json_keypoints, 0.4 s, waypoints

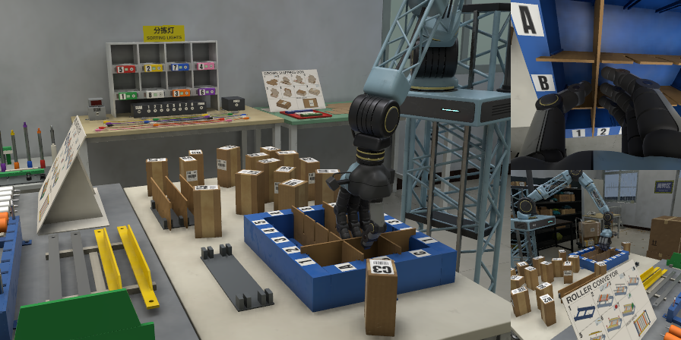R 683 268 99, -2 -10 -99, -29 -95 10, 14, tips 0 -19 176, 30 17 178, 0 18 178, -30 17 178. Camera 1575 1032 548, -59 -77 -25, -79 61 -2
{"arm": {"points": [686.0, 280.2, 218.5, 688.0, 284.5, 97.4, 678.2, 252.4, 100.8], "thumb": [0.0, -19.4, 176.3], "index": [30.3, 17.3, 178.3], "middle": [0.0, 17.6, 178.2], "ring": [-30.3, 17.3, 177.6]}}

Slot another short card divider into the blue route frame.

{"arm": {"points": [687.9, 249.4, 282.7, 689.4, 253.5, 161.7, 682.0, 221.0, 165.1], "thumb": [0.0, -19.3, 176.4], "index": [30.3, 17.4, 178.2], "middle": [0.0, 17.4, 178.3], "ring": [-30.3, 17.2, 177.6]}}
